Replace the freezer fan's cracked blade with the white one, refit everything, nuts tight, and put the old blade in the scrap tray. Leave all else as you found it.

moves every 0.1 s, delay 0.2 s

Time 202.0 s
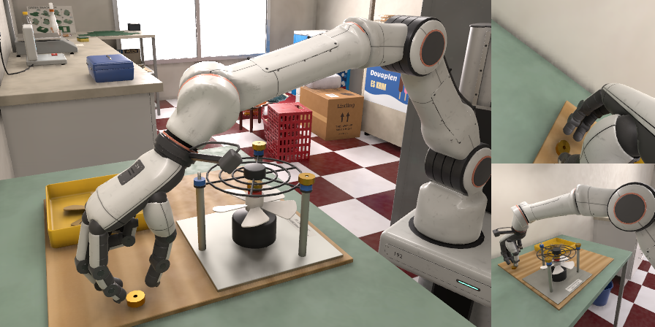C522 R463599386500600500409500458030t521541676i534592678m509592678r486557594l470556584e580520456

R500506501t500504500i500495500m500496500
R501503501t500504500i500495500m500496500
Rt500504500i500496500m500496500
Rt500504500m500496500
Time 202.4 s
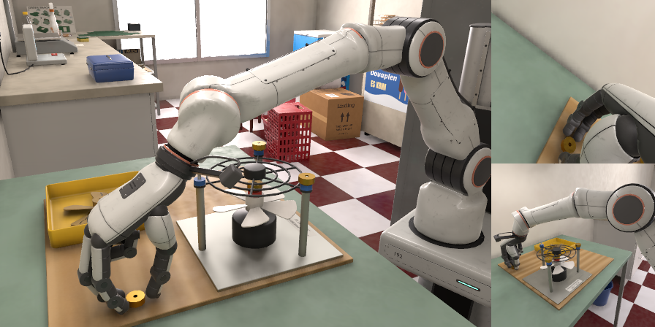C522 R463603386501600500409501458026t521543676i534589678m509591678r486557594l470556584e579521455

Rt501511497i499494498m500495498r500500498l501500499
R501499500t503524492i498488496m500490495r500500496l501500496
R501494501t503527490i498487495m499488494r500500496
R501485501500499500500t502523492i498489496m499490495r500500496l501501496
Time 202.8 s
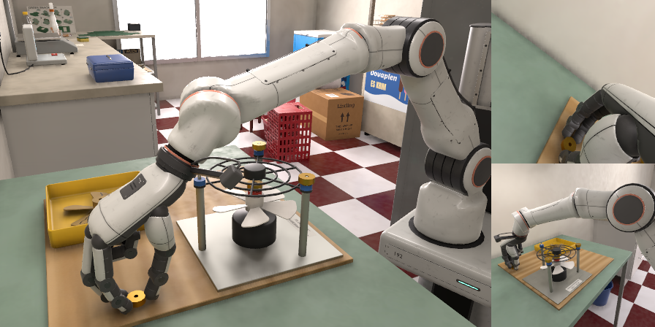C522 R463604386501600500409501458019t521546677i534585678m509587678r486557593l470556584e579521455

R501472503500494500500i497487496m500488496r500500496l501501496
R503463506500487500500t502521493m500489496r500501496
R507458512500481500500i498488496r500501496l500501497
R511457517500477500500t502519494m500490496r500501496l500501497
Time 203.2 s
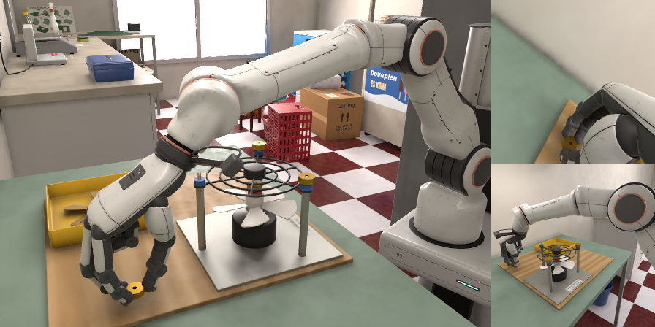C522 R463598386501600500411501455016t521548676i534585678m508586677r486557588l470557579e580520456

R514459523499474500500t501517495i498490497m500491497r500501496l500501497
R516462528499472499500t501515496i498491497m500492497r500501496l500501497
R519465533500471499500t501514496i498492497m500493497r499501497
R521466536500469499500t501512497i498493498m500494498r499502498l500501498
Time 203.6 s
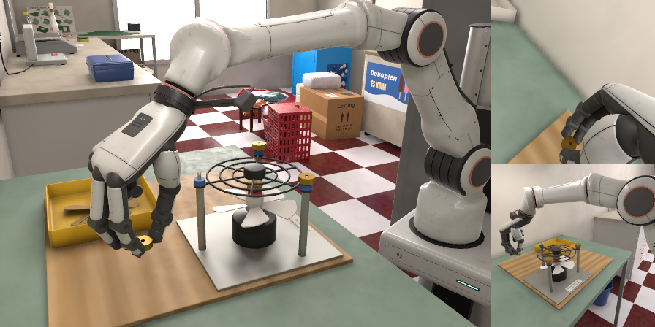C522 R467581393500600501430500429016t521548676i534584678m509586677r486558583l470558575e582517463

R524468539500468498500t501511497i498494498l500501499
R525470541500469498500m500495498r500502499
R523477538500471498500t501510497i499494498
R519485532500473497500i499495498
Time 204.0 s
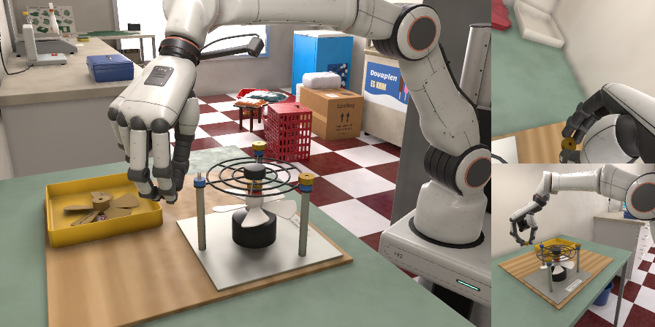C522 R476567407499600500468500405017t521547676i534584678m509586678r486560580l469559572e581516470

R513497522501477497500
R507505512501482497500
R504507505501489498500t502513496i499494498m500494497
R502504502501495498500t502514496i499493498
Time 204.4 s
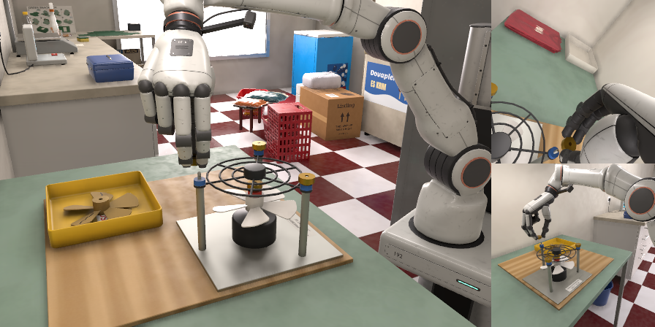C522 R483560420498600499507499400017t521547676i534584678m509586678r486561579l469560572e577518473

Rt502515496m499493497
R502499500501500499500i498492498
hold
R501501500m500493497
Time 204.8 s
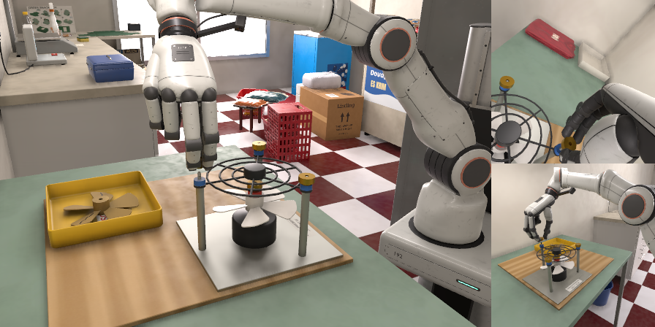C522 R484562421500600499517499401017t521547676i534584678m509586677r486561579l469560572e573521473

R501504500t501513496
R501506500501500499500i498493498m500494498
R501505500t501512497
R501502501500500500500i499493498
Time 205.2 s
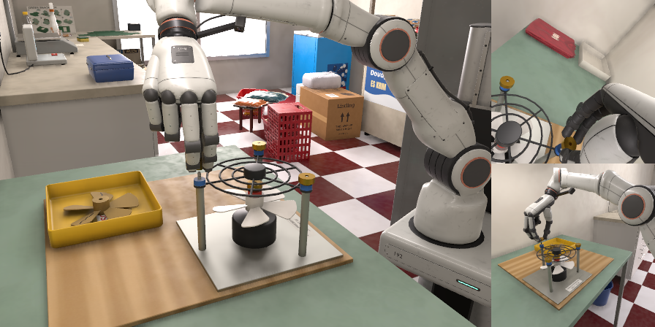C522 R484563421501600500517500401017t521548676i534584678m508586677r486561579l469560572e573521473

R501500501t501511497
Rt501510497i499494498m500495498
R501499500t501509497
Ri499495498m500496498
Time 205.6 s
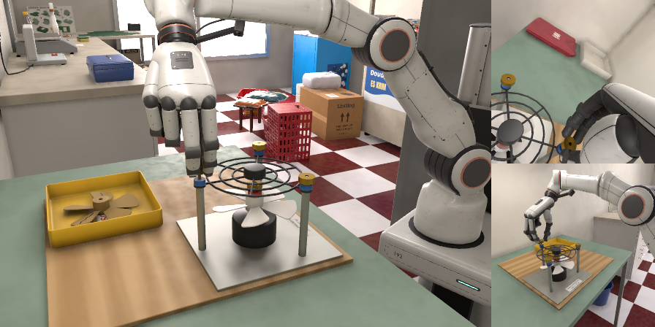C522 R484564421501600501517500401017t521547676i534584678m508586677r486561579l469560572e572521472

R502500500
R502501500t501512497i499494498m500495498
R501502500t501515496i498492498m500493498
R501503501
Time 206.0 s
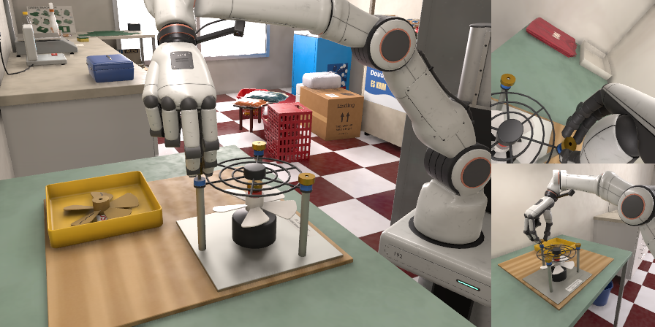C522 R485565421501600500517500401017t521547676i534584678m508586677r486561579l469560572e573521472

R501503501t501506499i499496499m500497499
R501501500t500499500i500500499m500500499
R501500500t500499500i500501500m500501500
Rt500498500i500502500m500502500
